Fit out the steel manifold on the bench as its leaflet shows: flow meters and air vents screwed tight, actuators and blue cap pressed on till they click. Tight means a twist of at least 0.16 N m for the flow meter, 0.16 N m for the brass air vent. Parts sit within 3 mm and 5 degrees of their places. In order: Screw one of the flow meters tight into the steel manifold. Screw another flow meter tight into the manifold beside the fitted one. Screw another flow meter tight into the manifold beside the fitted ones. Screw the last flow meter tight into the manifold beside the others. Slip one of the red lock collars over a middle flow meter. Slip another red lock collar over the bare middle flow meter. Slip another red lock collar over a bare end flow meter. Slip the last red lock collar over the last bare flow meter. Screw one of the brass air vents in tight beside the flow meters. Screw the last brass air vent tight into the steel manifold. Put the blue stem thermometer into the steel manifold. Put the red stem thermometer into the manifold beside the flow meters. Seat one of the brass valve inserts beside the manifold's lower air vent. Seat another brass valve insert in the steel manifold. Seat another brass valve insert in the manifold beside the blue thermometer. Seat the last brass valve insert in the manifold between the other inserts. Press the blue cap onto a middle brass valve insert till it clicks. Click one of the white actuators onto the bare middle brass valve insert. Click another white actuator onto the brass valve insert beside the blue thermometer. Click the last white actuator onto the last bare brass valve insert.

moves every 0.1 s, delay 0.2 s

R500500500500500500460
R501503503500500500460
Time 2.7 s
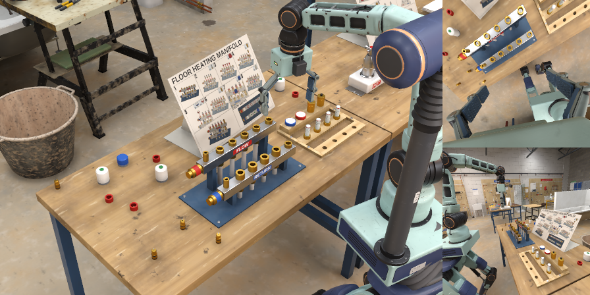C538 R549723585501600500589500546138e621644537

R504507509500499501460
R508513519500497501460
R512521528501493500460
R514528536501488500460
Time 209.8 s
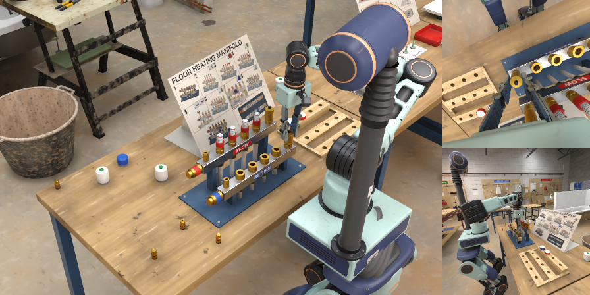C538 R557773623499600499409499458028e644711609

R500499500499558500500
R499499500499558499500e497474490
R499499500499558499500
R499499500499558499500e494473489
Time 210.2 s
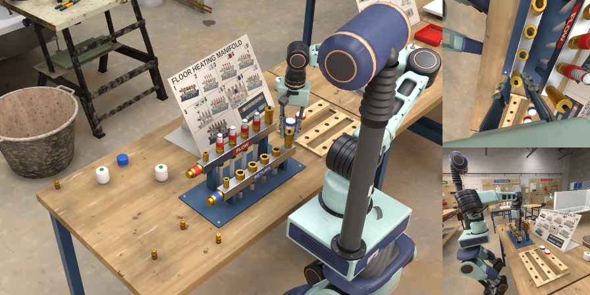C538 R557773623499600499410499543028e643699604

R499499500499557499500
R499499500499558499500e490471487
R499499500499558499500
R499499500499558500500e487471485
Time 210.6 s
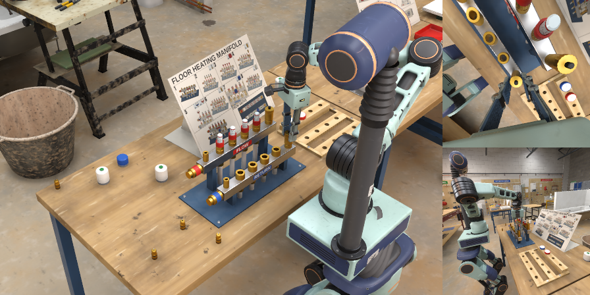C538 R557773622499600500476500597028e640687599

R499499500499557500500
R499499500499558500500e483471483
R499499500499558500500
R499499500499558500500e479472481
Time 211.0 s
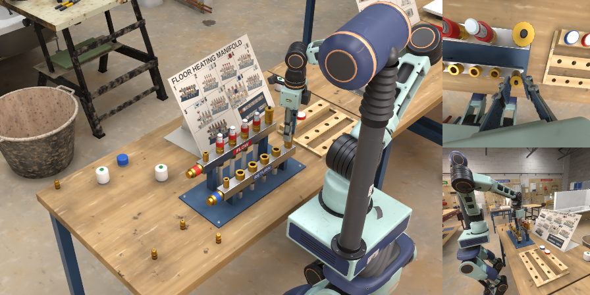C538 R557773622500600500559500581028e634674591

R499499501499557500500
R499499501499557500500e475475480
R499499501500557500500
R499499500500557500500e470477479
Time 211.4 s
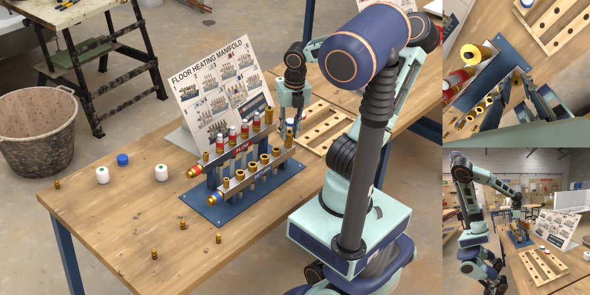C538 R557773622500600499600500505028e624662583

R499499500500557499500
R500499500500558499500e469482481
R500499500500558499500
R500499500499558499500e471488485
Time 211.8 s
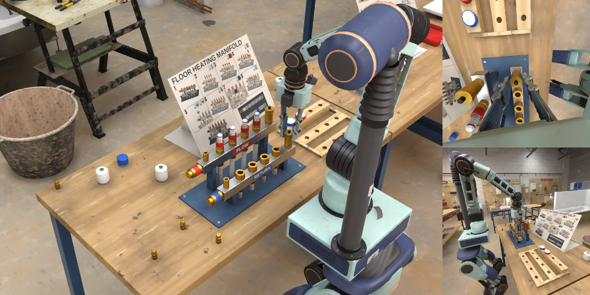C538 R557773622499600499568500427028e611653574

R500499500499558499500
R500499500500553500500e480494489
R500499500500541500500
R501499500499526500500
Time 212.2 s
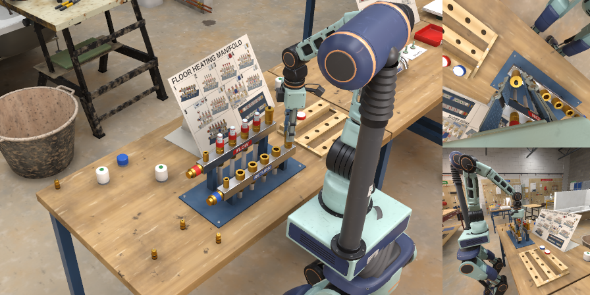C538 R557773622499600499490499401029e600649568

R500499500499513500500
hold
hold
R501499499500500500510
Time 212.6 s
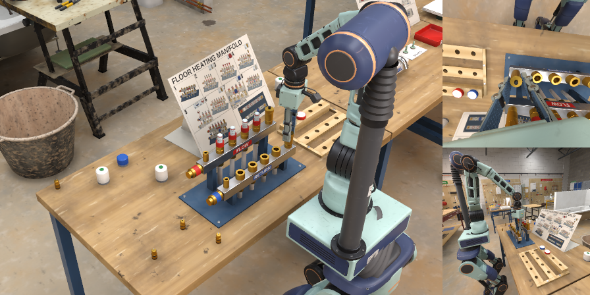C538 R557773622499600499459499409029e598648567

R501499499500500500509
R500500500
hold
hold
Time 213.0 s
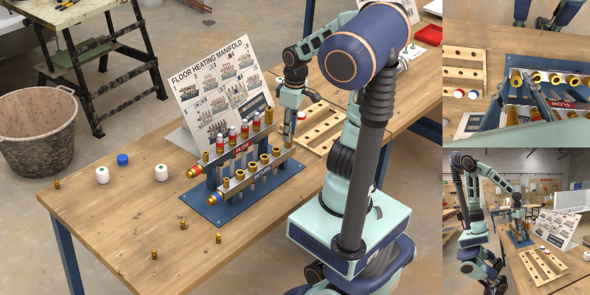C538 R557773622499600499459499409038e598648567

hold
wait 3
R500501499
hold
hold
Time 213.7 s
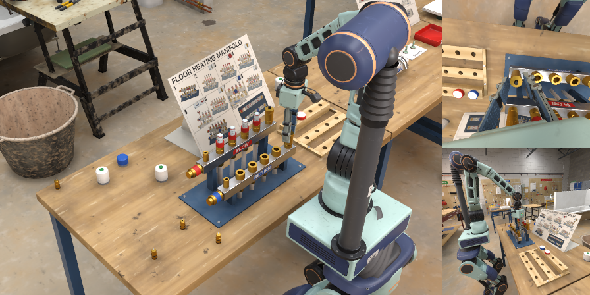C538 R557773622499600499459499409038e598648567

hold
R500492501501498499500
R500483501501494499518
R500473501500487499500
R502468506500480500500e493495480
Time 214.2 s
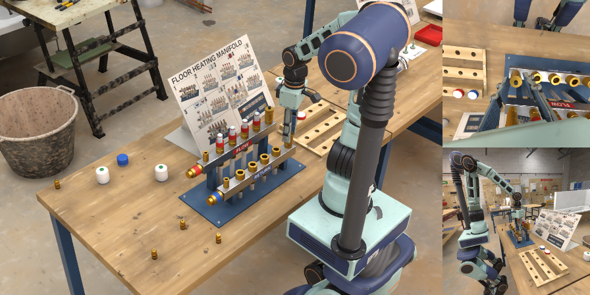C538 R557771622500600500461500408038e596647564

R503474519500477500500e510502503
R505488532500475500500
R507506545499471500500
R508519551499468500500
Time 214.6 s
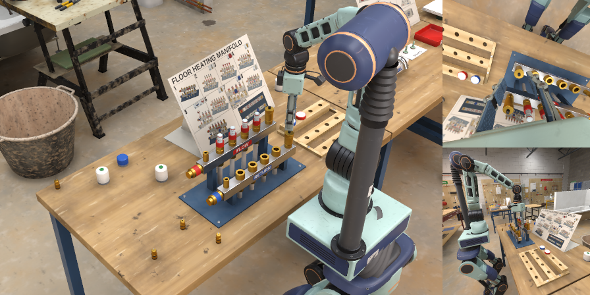C538 R557759628500600500490501401056e599648564

R508528551500466500500e529536562
R508532550501465500500e523539556
R507535549502465500500e517542551
R507536547502465500500e513542545
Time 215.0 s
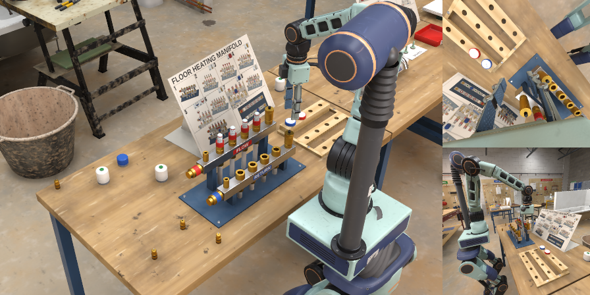C538 R561768649500600499538499408056e613663592

R506537541501468500500e509541538
R505535535501472500500e505537531
R503528523502481500500e503526520
R502518512502490500500
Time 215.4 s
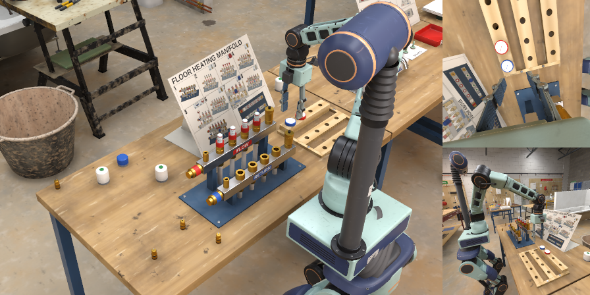C538 R564785670500600498581499441056e616681609

R501509505
R500503502501499500500
hold
hold
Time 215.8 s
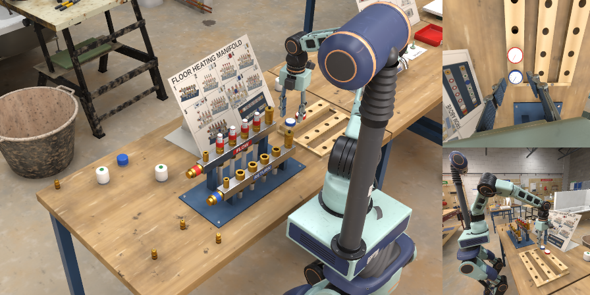C538 R565790673500600499586499449056e617685612

R499505500
R499510500
R499512499
R499510499
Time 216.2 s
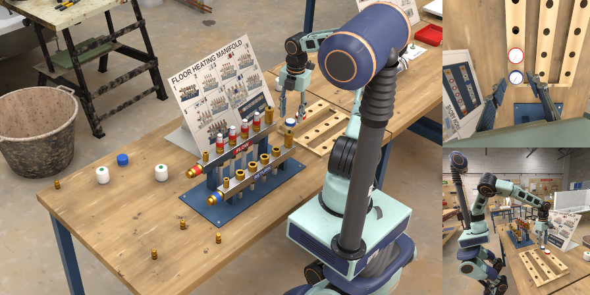C538 R564792673501600500586499449056e616686613

R499506500
R500502500
hold
R500499500500500501460
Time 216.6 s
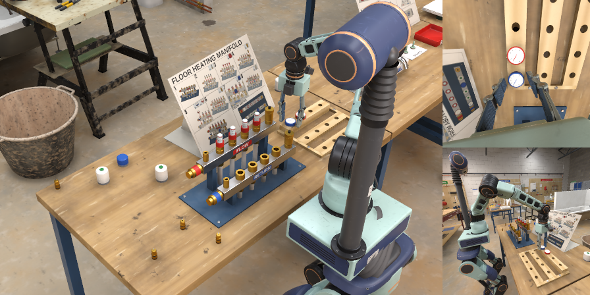C538 R564795673501600500586499449056e616687614

R500500500500500501460
R500500500500500500460
R500500500500500500460
R500500500500500500490
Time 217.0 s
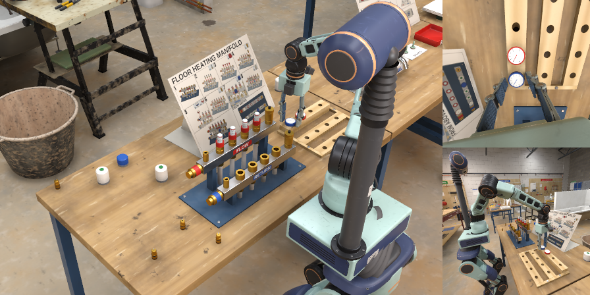C538 R564795673500600500586500449040e617687614

R500500500500500500490
R500500500500500500490
hold
hold
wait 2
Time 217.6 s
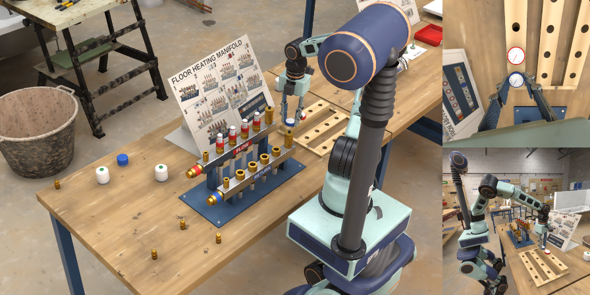C538 R564795673500600500586500449038e617687614

R500492500
R500482500
R500467499e501487490
R499455498e501483486
R498447495e498479484
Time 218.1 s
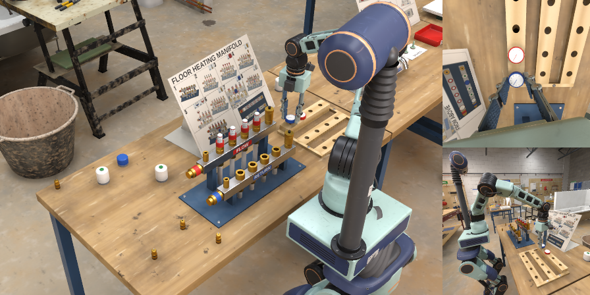C538 R564787673500600500586500449038e617684611

R495444491e496476482
R492446485e495476480
R488448479e493476478
R484453472e492475476
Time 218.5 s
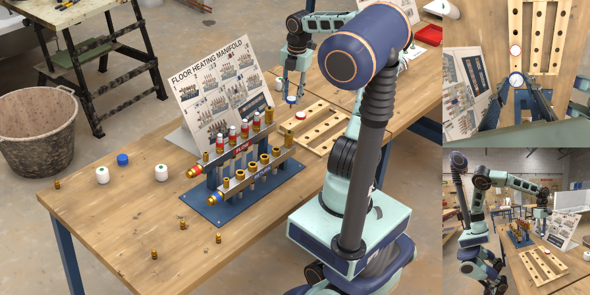C538 R562764669500600501586501449038e616673602

R480460466e491476475
R476467460e490476473
R474474454e489478471
R472483452e489480472
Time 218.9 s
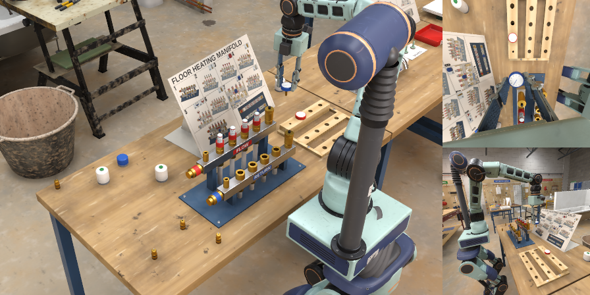C538 R554745655500600501586501449038e612662590

R471489450e488482472
R471495450e487484474
R471501450e487487476
R471505450e487489478
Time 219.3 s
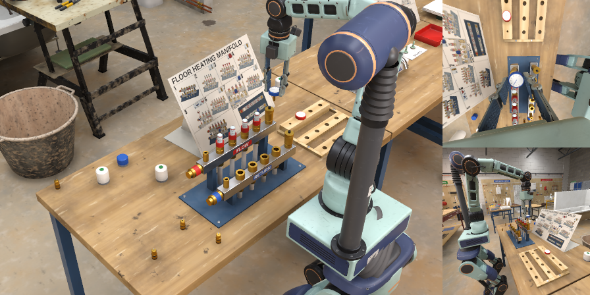C538 R541740633500600501586500449038e607653577

R470508450e486491480
R471511450e486492483
R472514451e485493486
R472516452e483494487
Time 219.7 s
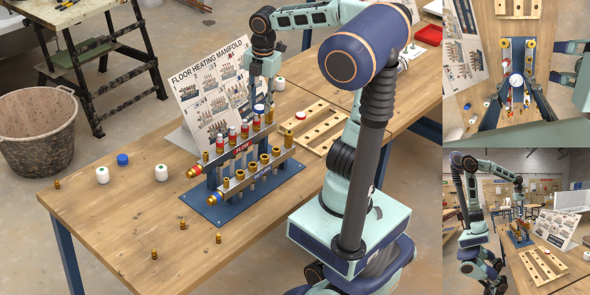C538 R529743611501600501586500449038e600649567

R471518451e480495486
R471521452e475496484
R473522455e473496483
R477521461e480499496
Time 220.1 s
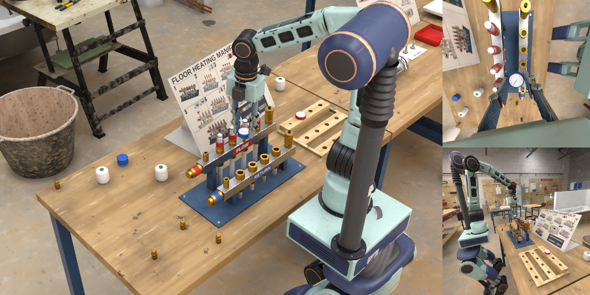C538 R516751590501600501586500449038e590646560

R481520468e488504518
R484519475e489506525
R488517482e488505517
R493512489e492503509
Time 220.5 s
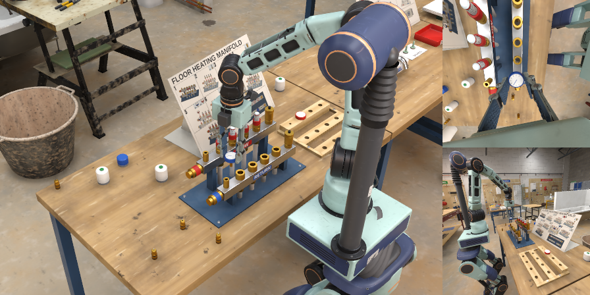C538 R508760575501600501586500449038e583647563

Re497501503
R500501500
hold
hold
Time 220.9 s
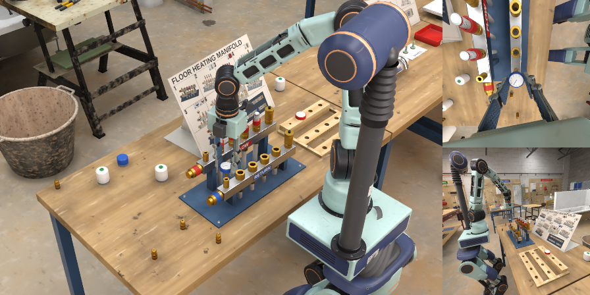C538 R506763572500600500586500449038e581647565

R499503501499499500500
R499507502
R500508502
R500507500
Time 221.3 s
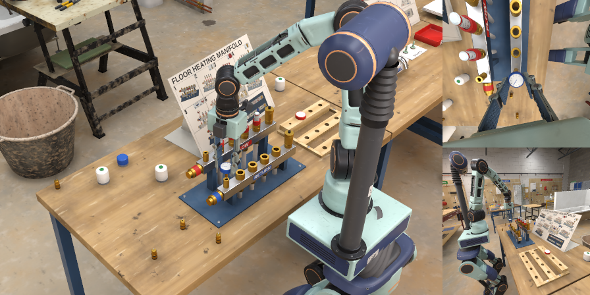C538 R506766573500600499586499450038e580648568

R500509500
R500511500
R500513500
R500514500
